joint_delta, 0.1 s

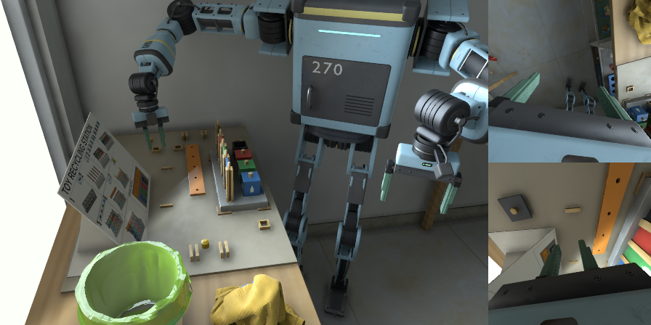R joints 82 96 -98 98 -79 51 -46, 321 -562 131, 15 19 -97, -66 75 5, 34. L joints 92 37 -74 87 80 -98 47, 535 227 269, 0 0 -100, 0 -100 0, 110. Torso joints 489. Base. Camera 1264 110 771, -79 -30 -54, -35 94 1

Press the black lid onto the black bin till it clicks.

R485486462378685433300500 L500500500499500500500500 B500500500
